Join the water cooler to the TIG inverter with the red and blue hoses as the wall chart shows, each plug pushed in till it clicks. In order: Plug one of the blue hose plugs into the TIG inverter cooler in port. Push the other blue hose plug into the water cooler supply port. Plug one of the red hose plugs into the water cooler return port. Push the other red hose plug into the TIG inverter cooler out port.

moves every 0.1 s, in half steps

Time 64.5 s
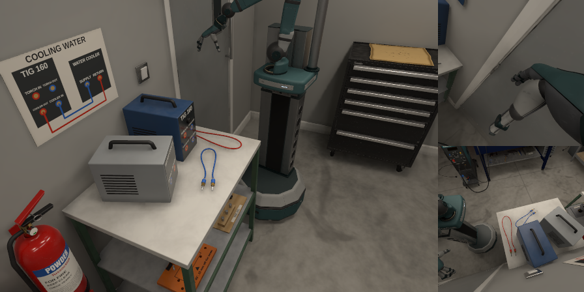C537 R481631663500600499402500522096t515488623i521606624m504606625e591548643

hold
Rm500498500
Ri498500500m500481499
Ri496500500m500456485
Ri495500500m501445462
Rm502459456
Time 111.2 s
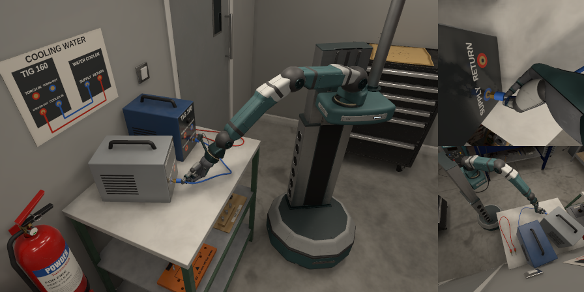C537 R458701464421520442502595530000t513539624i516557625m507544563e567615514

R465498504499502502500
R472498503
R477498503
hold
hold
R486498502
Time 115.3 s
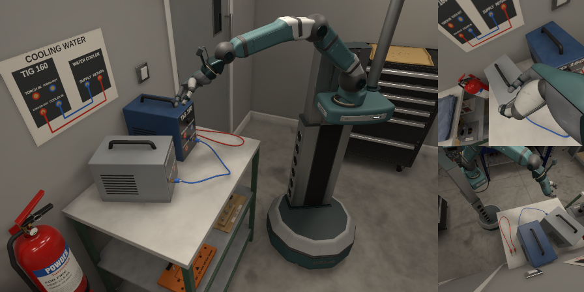C537 R462618477461550423436545562020t515522624i515571625m506543574e586572529

R499478502
R500492500502498501500
hold
hold
hold
B495500500
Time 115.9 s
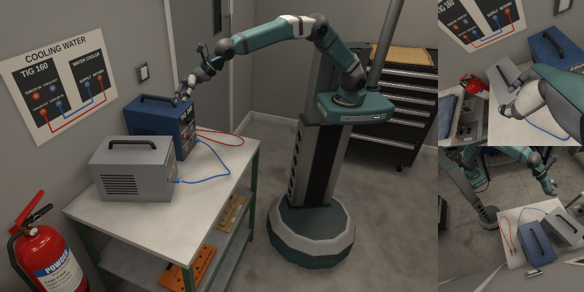C537 R462616477462551423435544562020t515522624i515571625m506543574e587571529

B486500500
B475500502
B465500506
B456499508
B448499507
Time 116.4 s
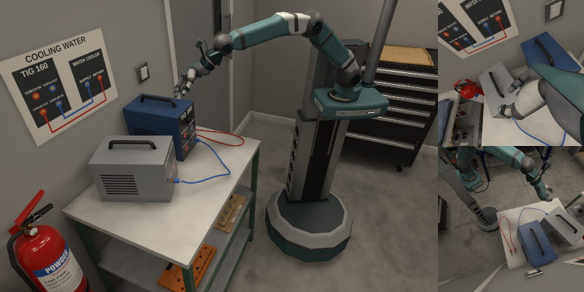C537 R461616493461551424435544562020t515522624i515571625m506543574e586571544

B442499505
B437499504
B434499504
R500500500 B432498503
B431498503
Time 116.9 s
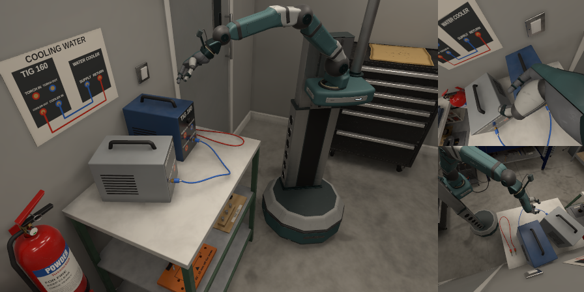C537 R459616525462551423435544562020t515522624i515571625m506543574e584571577

B432499500
B436499499
B441499500
B447499499
B454499498
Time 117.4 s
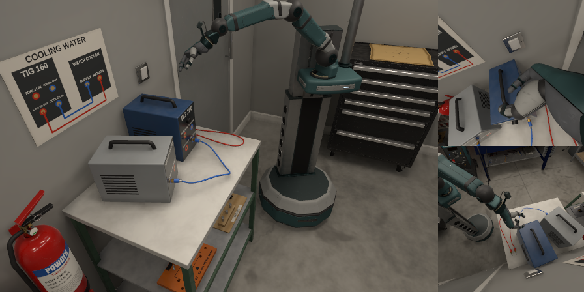C537 R457616555462551423434544561020t515522624i515571625m506543574e581571610

B463499498
B472499498
B483499498
hold
hold
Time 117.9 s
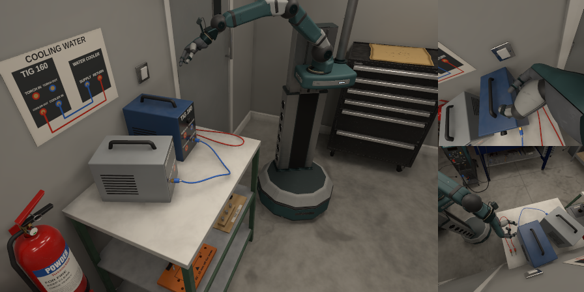C537 R456616571462551423434544561020t515522624i515571625m506543574e580571623

hold
hold
hold
hold
hold
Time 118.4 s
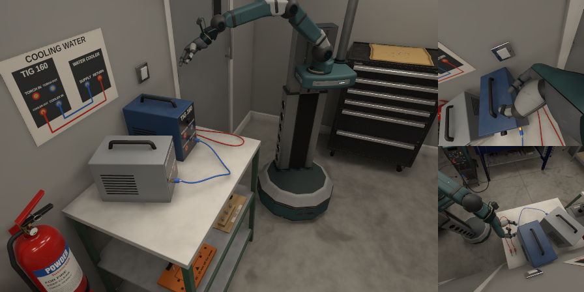C537 R456616571462551423434544562020t515522624i515571625m506543574e580571623

R497510501505494502500 B500500500
R497520503513488506500
R494532504520482509500
R491538505524478511500
R491542505526476510500
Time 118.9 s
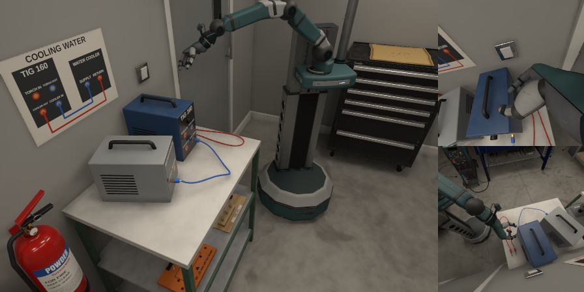C537 R455622572467558426427534559020t515522624i515571625m506543574e578573623

R491542505526476510500
R493542506526476511500
R493542506526476511500
R493544506526476511500
R493542506526476511500
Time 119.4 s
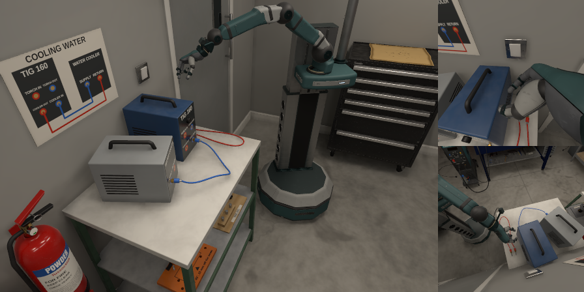C537 R453635574476574437411510545020t515522624i515571625m506543574e575577623

R492542507526476511500
R492542507528476510500
R494542508526478510500
R493544510526478511500
R493542510527478512500
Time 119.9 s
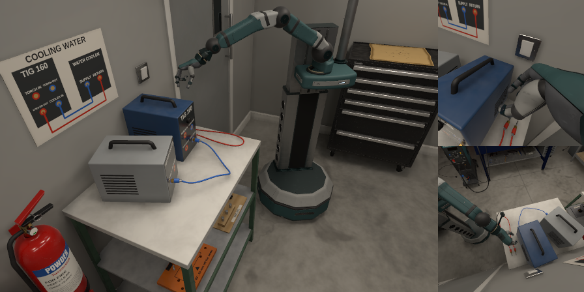C537 R451647576480586452404491525020t515522624i515571625m506543574e571582622

R493544510527478512500
R494544513527478512500
R496546514527478512500
R495544515527478512500
R495544515527478512500
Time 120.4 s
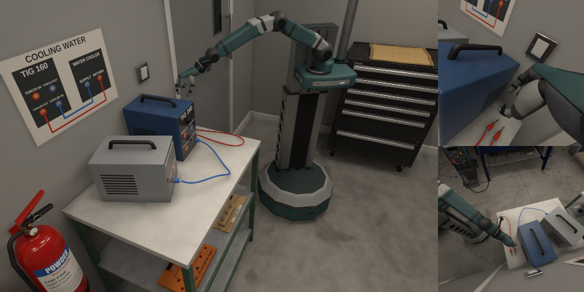C537 R449659581478593472403477500020t515522624i515571625m506543574e568586622

R494546517527480512500
R494544517527480512500
R495544515527480512500
R495542511527478512500
R496542509527478512500
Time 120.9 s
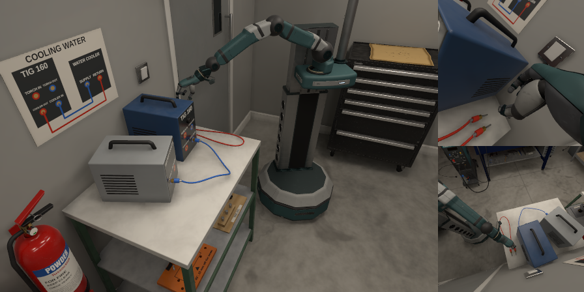C537 R448671585471595491408469474020t515522624i515571625m506543574e565591623

R497542507527478512500
R496542505527478512500
R496540500528478510500
R495538498528478510500
R495538496527478512500
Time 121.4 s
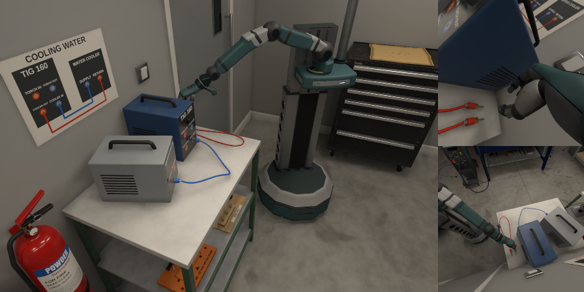C537 R446682587460591510419470449020t515522624i515571625m506543574e562598621

R496538494527478512500
R497538492527478512500
R496538489527478512500
R497536488527478512500
R497538488527478512500
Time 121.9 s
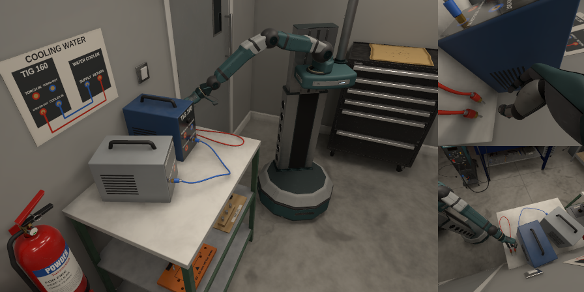C537 R444692585447582523435478427020t515522624i515571625m506543574e560606619

R495540487527480512500
R493540486527480512500
R495544487527480512500
R494544489526482511500
R493544492522484510500
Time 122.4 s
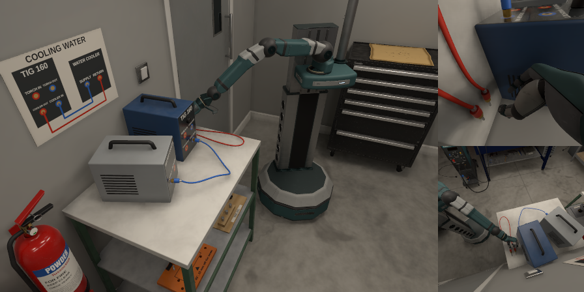C537 R442703582434568531452493413020t515522624i515571625m506543574e557617616

R493540497516488507500
R492534499511494505500
R496520500
hold
hold
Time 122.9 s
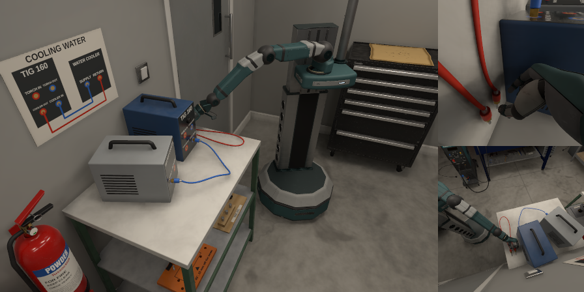C537 R440710582429563533457499410020t515522624i515571625m506543574e557625616

R500498500500500500500
hold
R501506498t500503500i500497500
R501516498t501513497i501488497m500500498
R501522498498500499500t500505499i500495499m499500500
R501524498t501514497i501487497m500500498
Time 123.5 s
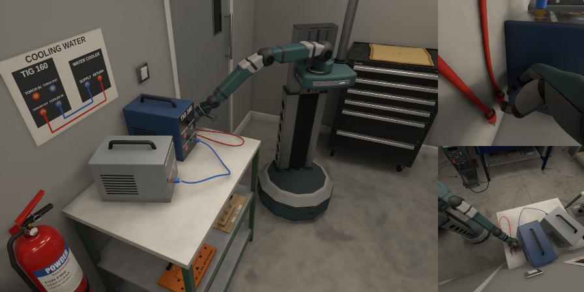C537 R440713582430563533457498410008t516530623i516563624m506543573e556627615

R501520498t499494502i499506502m500500501
R500514500
R500512500t500490502i499510502m500500502
Ri500504500
Rt501499500i500501500
